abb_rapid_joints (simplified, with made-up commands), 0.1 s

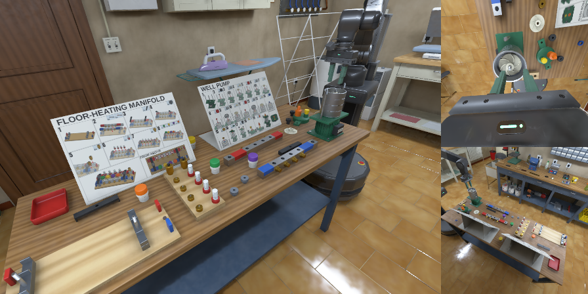R joints -14 42 66 0 73 24, 637 76 1043, 0 0 -100, -18 -98 1, 37. Torso joints 486. Base. Camera 1655 383 1297, -59 -61 -52, -70 71 -4
MoveAbsJ [-13.9,41.6,65.5,-0.2,73.1,24.2], v10, fine, tool0;
g_MoveTo 36.7;
Set_torso [485.5];
Set_base [0.0,0.0,0.0];

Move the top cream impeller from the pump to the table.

MoveAbsJ [-15.0,43.0,66.2,0.1,70.9,25.1], v150, fine, tool0;
